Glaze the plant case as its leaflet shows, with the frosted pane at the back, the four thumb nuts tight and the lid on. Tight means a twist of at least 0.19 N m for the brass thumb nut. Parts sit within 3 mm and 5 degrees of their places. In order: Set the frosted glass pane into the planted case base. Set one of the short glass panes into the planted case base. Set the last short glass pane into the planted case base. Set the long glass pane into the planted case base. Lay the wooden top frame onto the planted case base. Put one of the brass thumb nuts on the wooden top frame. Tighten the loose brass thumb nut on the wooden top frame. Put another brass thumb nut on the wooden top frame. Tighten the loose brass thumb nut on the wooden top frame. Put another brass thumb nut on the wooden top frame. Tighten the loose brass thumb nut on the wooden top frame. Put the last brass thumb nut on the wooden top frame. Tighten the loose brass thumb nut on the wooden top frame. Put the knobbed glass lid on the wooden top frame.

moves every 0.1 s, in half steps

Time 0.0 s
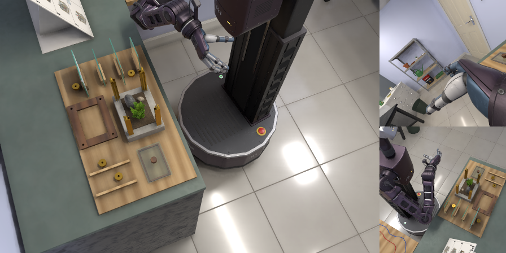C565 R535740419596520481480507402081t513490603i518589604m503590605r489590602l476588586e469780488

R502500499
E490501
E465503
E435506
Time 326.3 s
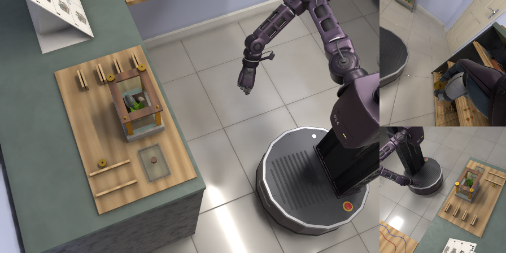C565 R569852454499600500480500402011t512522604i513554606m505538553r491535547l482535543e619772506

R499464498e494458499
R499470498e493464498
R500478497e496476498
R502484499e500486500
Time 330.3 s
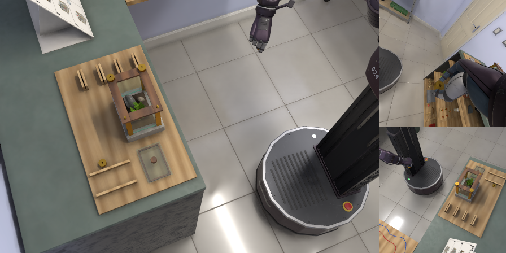C565 R569779454499600500480500402011t512521604i513553606m505538553r491536547l482536543e619698506

R500456497e499458498
R500458497t502509498e499458498
R500460497e500462500
R500462497e500466500
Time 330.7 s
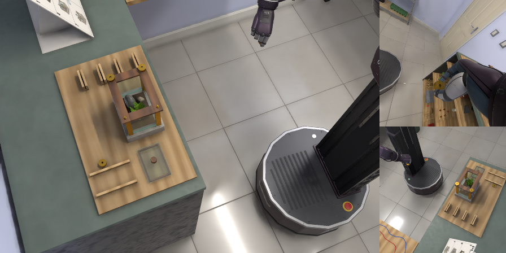C565 R569769454500600500480500402011t513521604i513553606m505538553r491536547l482536543e619690506

R500464497e500466500
R500462497e500464500
R500462497e500464500
R500462497e500464500
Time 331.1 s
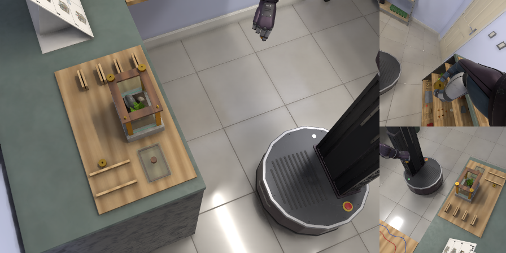C565 R569762454499600500480500402011t513521604i513553606m505538553r491536547l482536543e619683506

R502464499e497464500
R500458497e499458498
R499454498e500456500
R500456497e500458500
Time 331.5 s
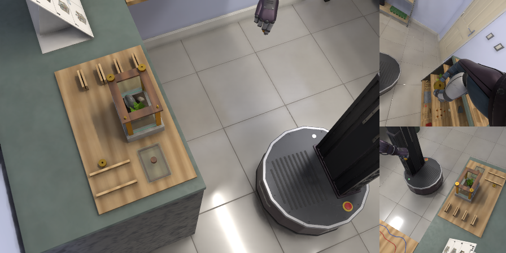C565 R569753454500600500481500402011t513521604i513553606m505538553r491536547l482536543e619674506

R500460497e497460500
R500464497e494460499
R500470497e493464498
R500476497e496474498
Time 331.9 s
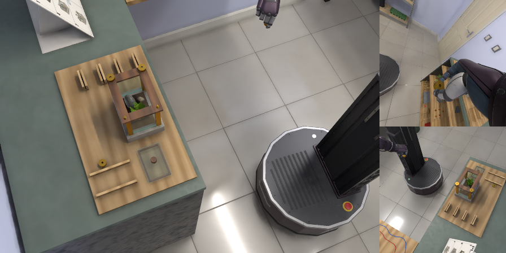C565 R569746454499600500481500402011t513521604i513553606m505538553r491536547l482536543e618666506

R500484497e499484498
hold
hold
hold
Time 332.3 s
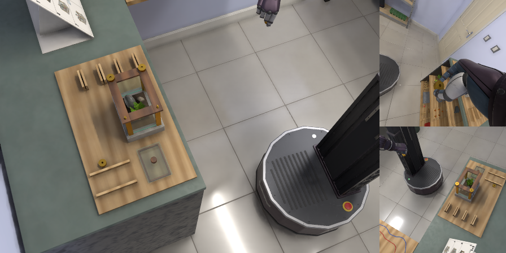C565 R569744454499600500480500402011t513521604i513553606m505538553r491536547l482536543e618664506

hold
B501500501
B507499505
R500498497 B517498513
B530497522
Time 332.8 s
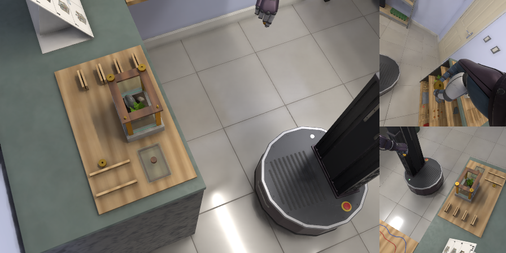C565 R566743452499600500482499402011t513521604i513553606m505538553r491536547l482536543e613664504

B541496530
B550496537
B556496542
R502498496502500499500 B562495546
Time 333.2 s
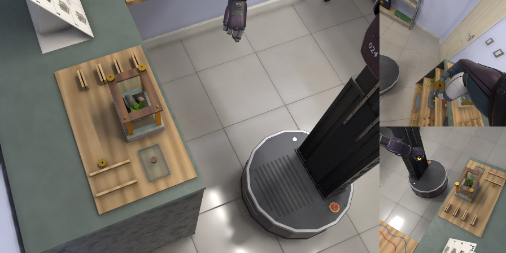C565 R539744436500600500493500400011t513521604i513553606m505538553r491536547l482536543e582664493

B565495549
B565495549
B564495548
B561495545
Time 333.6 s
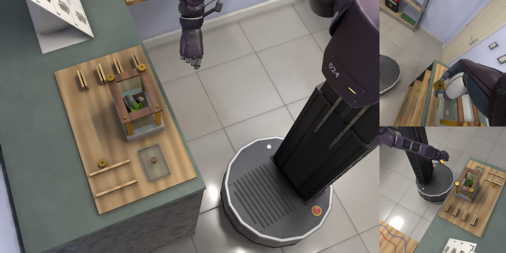C565 R508744411500600500507500400011t513521604i513553606m505538553r491536547l482536543e542664473

B554496540
B545497534
B535497526
B525497519
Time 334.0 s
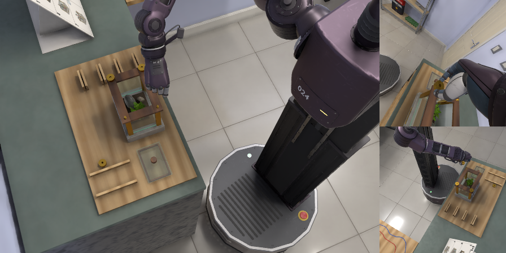C565 R488744389500600501518501402011t513521604i513553606m505538553r491536547l482536543e515664455

B513498510
hold
hold
hold
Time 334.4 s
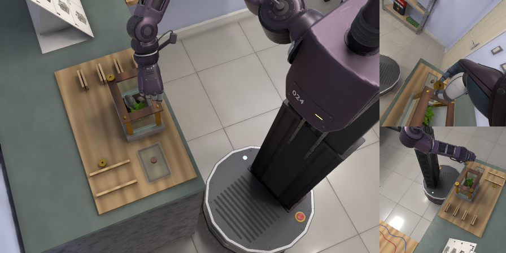C565 R485744386500600500519500402011t513521604i513553606m505538553r491536547l482536543e511664452

hold
hold
hold
hold
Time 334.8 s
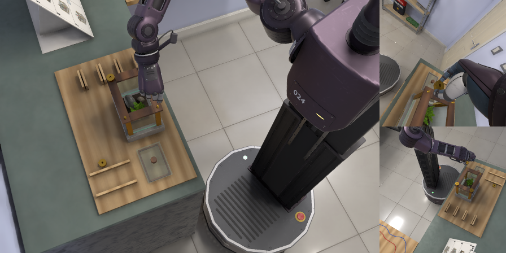C565 R485744386500600500519500402011t513521604i513553606m505538553r491536547l482536543e511664452

hold
R501512498
R499528496
R497538497
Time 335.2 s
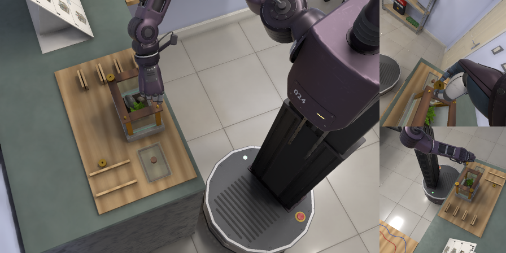C565 R485747386500600500519500402011t513521604i513553606m505538553r491536547l482536543e509665451

R496538495
R499532496
R501524498500502500500
R501512498
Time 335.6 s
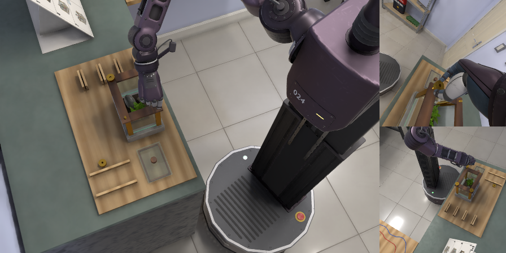C565 R484754386500600500519500402011t513521604i513553606m505538553r491536547l482536543e506667449

hold
hold
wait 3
R503498495
hold
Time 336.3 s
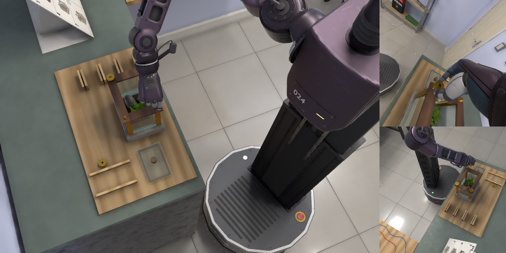C565 R484754385500600500518500402011t513521604i513553606m505538553r491536547l482536543e506667449

hold
hold
R501502498
R501504498
R501506498500506500500
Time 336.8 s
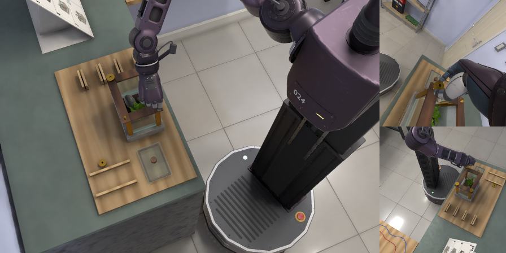C565 R484755385500600500518500402011t513521604i513553606m505538553r491536547l482536543e506668448

R501504498500518500500
R501504498500530500500
R502502499501536502500
R502502499501536502500
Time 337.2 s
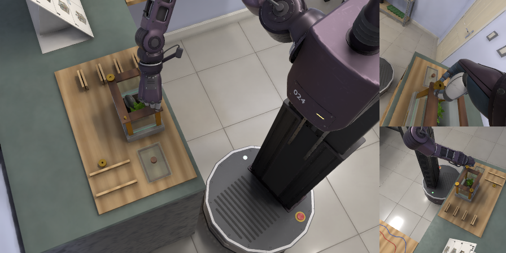C565 R484756385500600500497500400011t513521604i513553605m505538553r491536547l482536543e507667449

R501504498500536500500t503509498i501491497
R501504496500532500500
R501504496500526500500
R503504495500518500500
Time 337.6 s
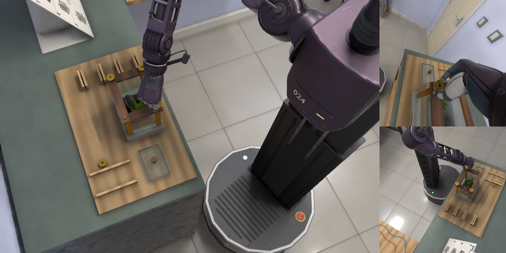C565 R484757385500600500478500402012t514521605i513553605m505538553r491536547l482536543e508666450

R503504495
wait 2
Rt500509498
R503502497t500499500i500501500m500500501r500500501l500500501
Rt500495500i500505500m500500502r500499502
Rt497496500i503504500m500500503l500499502
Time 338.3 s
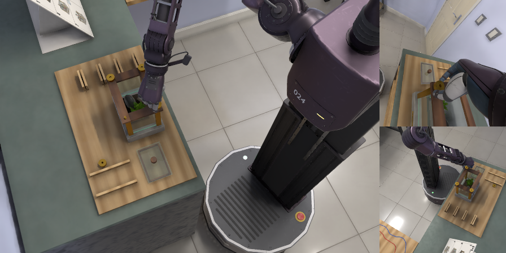C565 R484757385500600500474500403015t513519605i513554605m505538554r491535548l481536544e508666450

Rt492499500i508501500r500499502
Rt488503500i512497500m500500502l501499502
Rt488505500i511495500r500500502
Rt494507500i505494500m500500501
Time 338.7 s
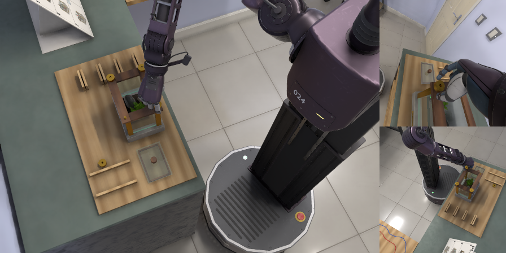C565 R484757385500600500474500403015t504518605i523555605m505538556r492534550l482534545e508666450

Rt502509500i498491499m500500501
Rt507511499i494489497l500500501
Rt510508499m500500501
hold
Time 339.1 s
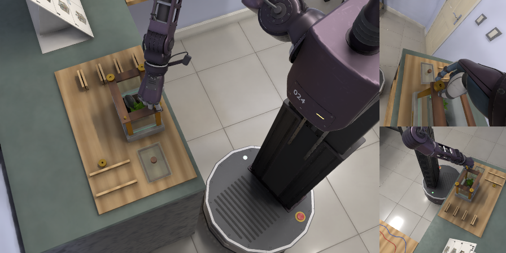C565 R484757385500600500474500403005t503525605i524548605m505538557r492535551l482534547e508666450

R503500495i495493497
Rt509507499r500500501
Ri494493497
Rt510508498i494493497m500500501
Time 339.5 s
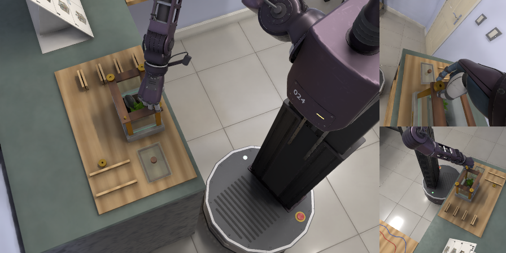C565 R484757385500600500475500403009t505522605i520550605m505538558r492535552l482534547e507666450

Rt511509498i494492497
Rt511510497
Ri497491497
Rt505501500i498501500
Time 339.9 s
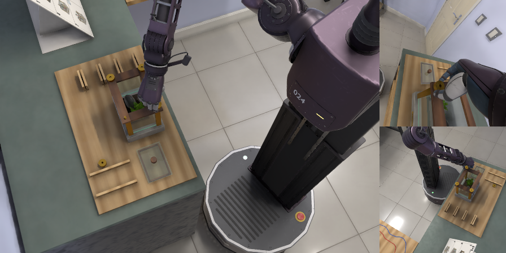C565 R484757385500600500475500403012t513520605i513552605m505538558r492535552l482534547e507666450

Rt503498500i498503500
Rt502496500i499505500
Rt500497499i501504499
Rt494499500i506502500
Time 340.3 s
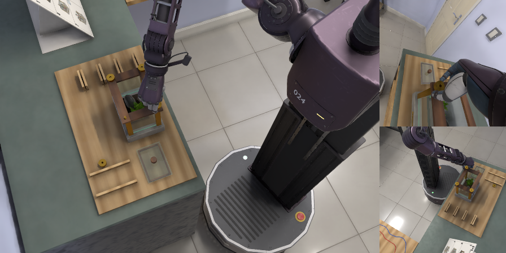C565 R484757385500600500474500403018t514516605i513556605m505538559r492535552l482534547e507666450

Rt488502500i511499500
Rt486505500i513495500
Rt491507500i509494500
Rt498508500i501492499
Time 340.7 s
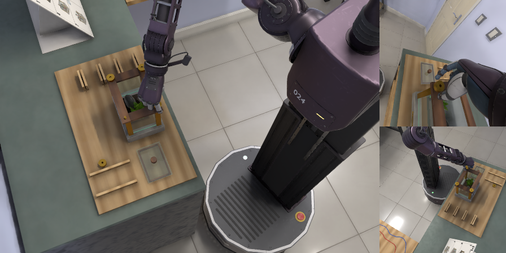C565 R484757385500600500474500403011t500521605i527552605m505538559r492535552l482534547e507666450

Rt505511499i495490498
Rt508511499i494489497
Rt509507499i495492497
hold
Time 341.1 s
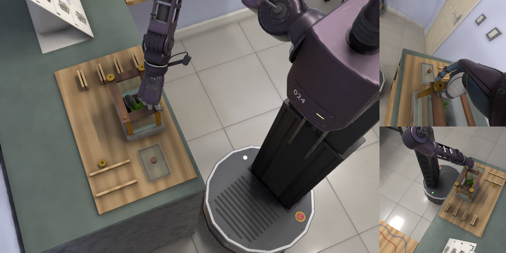C565 R484757385500600500474500403006t503524605i524548605m505538559r492535552l482534547e507666450

Rt509507499i495493497
Rt510507498i495493497
Rt510508498i494493497
Rt511509498i494493497
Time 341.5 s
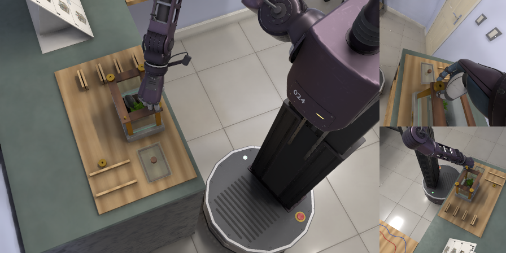C565 R484757385500600500475500403009t506522605i520550605m505538559r492535552l482534547e507666450

Ri495492497
Rt509511497i496491497
Rt508512497
Rt504500500i498502500
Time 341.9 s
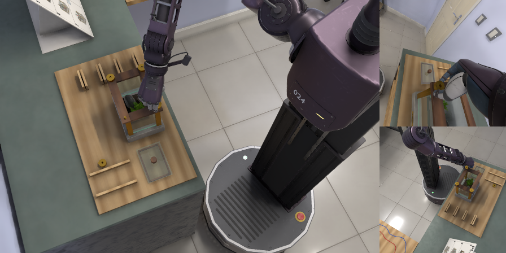C565 R484757385500600500475500403012t513520605i513552605m505538559r492535552l482534547e507666450

Rt503497500i500505500
Rt501496499
Rt497497499i504503499
Rt490500500i509500500
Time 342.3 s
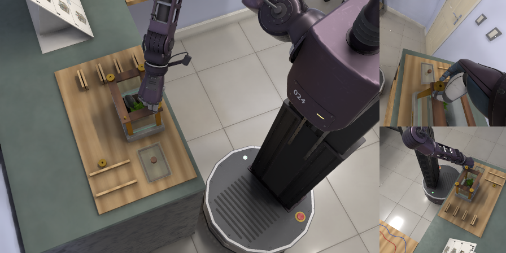C565 R484757385500600500474500403018t513516604i515556605m505538559r492535552l482534547e507666450

Rt486504500i512497500
Rt488506500i511495500
Rt495508500i504493499
Rt503510499i498490498
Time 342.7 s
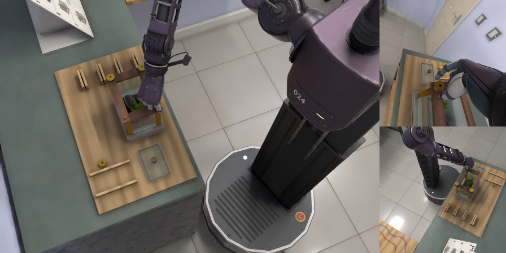C565 R484757385500600500474500403010t500522605i527551605m505538559r492535552l482534547e507666450

Rt508511499i494489497
Rt509508500
Ri495493498
Rt509507499
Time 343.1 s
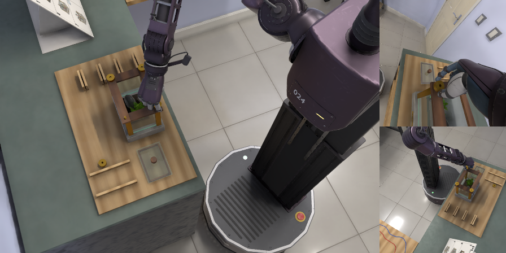C565 R484757385500600500474500403006t503524605i524548605m505538559r492535552l482534547e507666450

Rt509507498i494493497
Rt510507498i494493497
Rt511508498i494493497
Rt511510498i495492497
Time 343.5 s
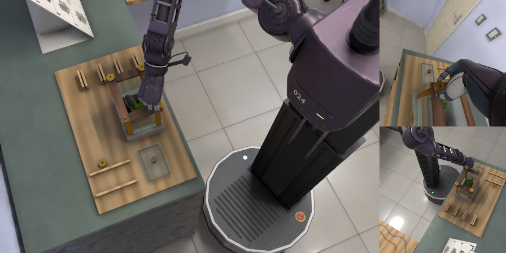C565 R484757385500600500475500403011t508521605i517550605m505538559r492535552l482534547e507666450

Rt510511497
Ri498491497
Rt505501500i498501500
Rt503498500i498504500
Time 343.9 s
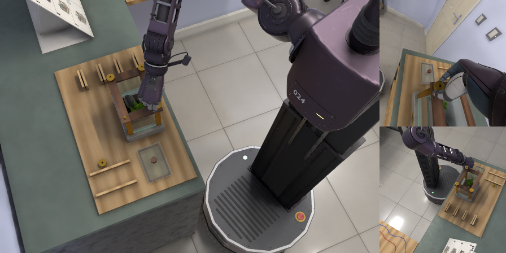C565 R484757385500600500475500403013t514519605i513553605m505538559r492535552l482534547e507666450

Rt503496500i499505500
Rt498497499i501504499
Rt493499500i507502500
Rt487503500i512498500
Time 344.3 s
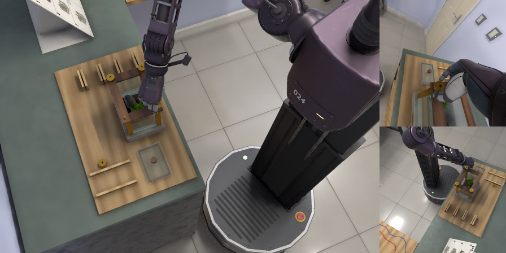C565 R484757385500600500474500403018t510516605i517557605m505538559r492535552l482534547e507666450

Rt487505500i513495500
Rt492507500i507493500
Rt500509500i500491499
Rt506511499i495489497
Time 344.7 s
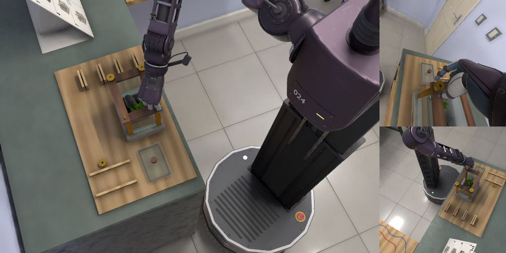C565 R484757385500600500474500403008t501523605i526550605m505538559r492535552l482534547e507666450

Rt508511499i494489497
Rt509507499i495493497
Ri495493497
Rt509507499i494493497
Rt509507498i494493497
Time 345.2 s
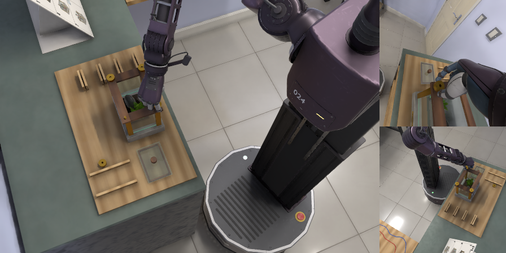C565 R484757385500600500474500403006t503524605i523548605m505538559r492535552l482534547e507666450

Rt510508498i494493497
Rt511509498i495493497
Rt510510497i496492496
Rt509511497i497491497
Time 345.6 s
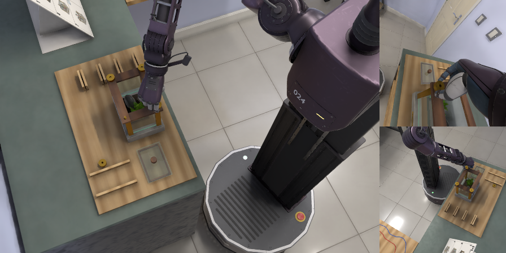C565 R484757385500600500475500403011t509521605i517551605m505538559r492535552l482534547e507666450

hold
Rt503499500i498502500
Rt502496500i499505500
Rt501496500i500505500
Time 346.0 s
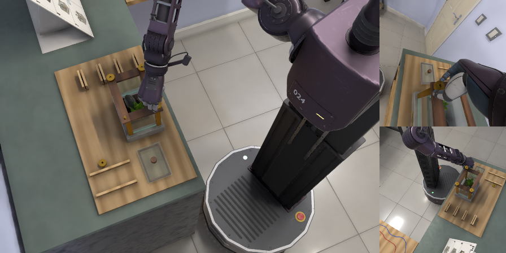C565 R484757385500600500475500403015t514518605i513554605m505538559r492535552l482534547e507666450

Rt495498500i504503500
Rt489501500i510499500
Rt486504500i513496500
Rt490506500i510494500
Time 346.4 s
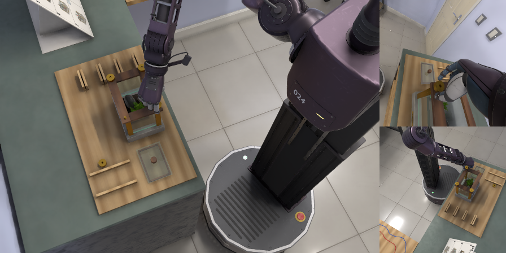C565 R484757385500600500474500403016t505518605i522555605m505538559r492535552l482534547e507666450

Rt497508499i503493499
Rt504511499i497490498
Rt508512499i494489497
Rt509508500
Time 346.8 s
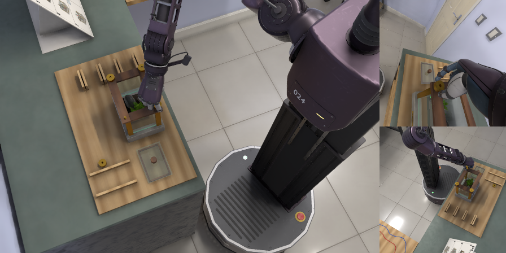C565 R484757385500600500474500403006t502525605i525548605m505538559r492535552l482534547e508666450

hold
Rt509507499i495493497
Rt509507498i494493497
Rt511507498i494493497
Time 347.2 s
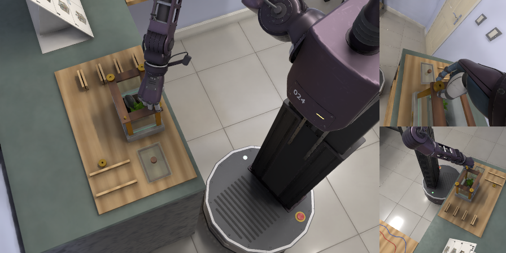C565 R484757385500600500475500403008t505523605i521549605m505538559r492535552l482534547e508666450

Ri494493497
Rt511510497i495492496
hold
Rt508512497i498491497
